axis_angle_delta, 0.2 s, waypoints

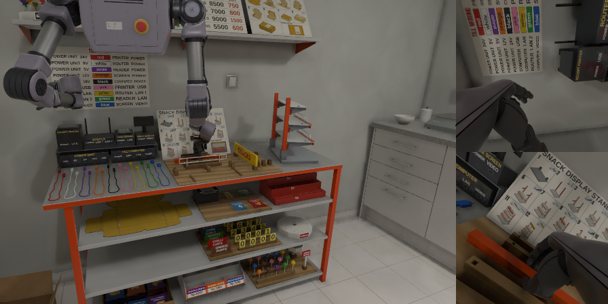R 400 -254 41, 12 4 -99, 96 25 12, 23, tips 15 28 124, 22 66 126, 5 66 126, -11 40 66, -27 38 60. L 235 435 354, 5 86 -51, -98 -6 -21, 96, tips 15 12 123, 26 -105 124, 5 -106 125, -16 -106 122, -40 -102 103. Base. Camera -1196 -200 555, 95 -13 -29, -13 -99 2

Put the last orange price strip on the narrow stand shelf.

right position: 0.0 0.0 0.0; rotation: -0.16 0.86 -0.49 0.5; gripper: 0.0; thumb: 0.0 0.9 -0.1; index: 0.0 -0.8 -0.1; middle: 0.0 -0.7 -0.1; ring: 0.0 0.0 0.0; little: 0.0 0.0 -0.2
left rotation: -0.91 -0.03 -0.41 0.4
base: 0.0 -0.1 0.0
